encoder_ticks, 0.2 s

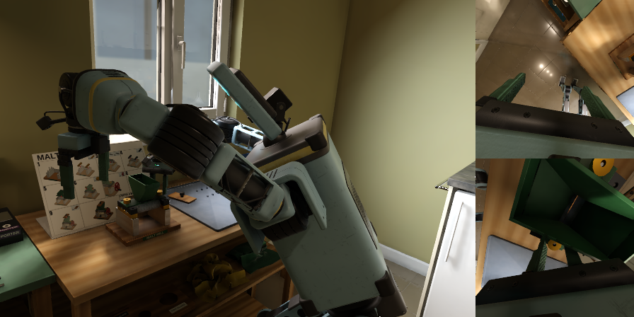R joints 132 27 -96 87 -80 89 -38, 560 -122 141, 0 0 -100, 99 15 0, 32. L joints -1 135 47 86 126 -96 28, 506 351 338, 0 0 -100, 0 -100 0, 110. Torso joints 342. Base. Camera 32 977 627, 20 -94 -28, -97 -23 7
3553,2350,954,3040,1135,3063,1611,32,2036,3582,2586,3027,3484,950,2369,110,342,0,0,2048

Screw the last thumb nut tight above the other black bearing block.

3538,2350,976,3041,1120,3077,1314,32,2036,3582,2586,3028,3484,950,2369,110,342,0,0,2048
